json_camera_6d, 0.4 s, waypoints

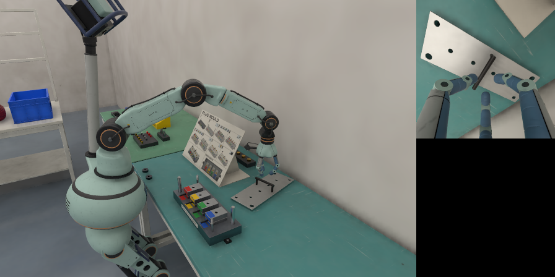R 267 154 1322, 2 92 38, 73 -28 63, 36, tips 0 -26 147, 22 13 146, -22 13 147. Base. Camera 765, -2 -92 -39
{"arm": {"position": [0.267, 0.154, 1.322], "rotation": [-0.686, -0.266, 0.677, 0.727, -0.278, 0.628], "gripper": 0.036, "thumb": [0.000, -0.026, 0.147], "index": [0.022, 0.013, 0.146], "middle": [-0.022, 0.013, 0.147]}, "base": [0.000, 0.000, 0.000]}

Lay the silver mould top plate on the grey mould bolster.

{"arm": {"position": [0.269, 0.203, 1.339], "rotation": [-0.686, -0.272, 0.675, 0.727, -0.285, 0.625], "gripper": 0.036, "thumb": [0.000, -0.025, 0.147], "index": [0.023, 0.013, 0.147], "middle": [-0.023, 0.013, 0.147]}, "base": [0.000, 0.000, 0.000]}
